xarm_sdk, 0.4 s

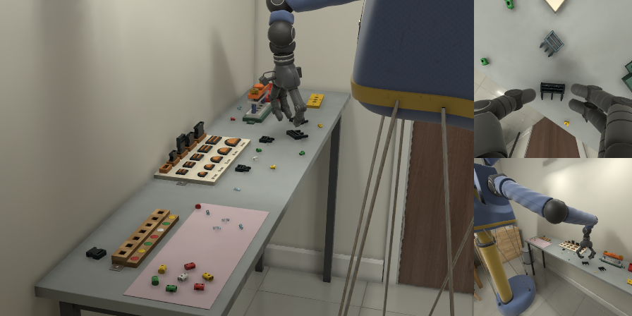R 530 -761 55, -11 -10 -99, 70 -71 -1, 58, tips 0 -41 166, 15 40 168, -15 40 168. Base. Camera -72 1279 722, 33 -88 -35, -93 -36 1
arm.set_servo_cartesian([530.0, -760.5, 54.8, -179.6, 8.3, 44.7])
arm.set_gripper_position(326)
arm.move_thumb(0.0, -41.2, 166.1)
arm.move_index(15.2, 39.8, 167.8)
arm.move_middle(-15.2, 39.7, 167.9)
base.move(0.0, 0.0, 0.0)

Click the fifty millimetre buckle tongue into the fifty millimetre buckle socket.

arm.set_servo_cartesian([529.8, -759.0, 28.9, -179.4, 8.4, 44.2])
arm.move_thumb(0.0, -41.3, 166.1)
arm.move_index(15.2, 39.2, 167.4)
arm.move_middle(-15.2, 40.0, 167.5)
base.move(-0.1, 0.0, 0.0)
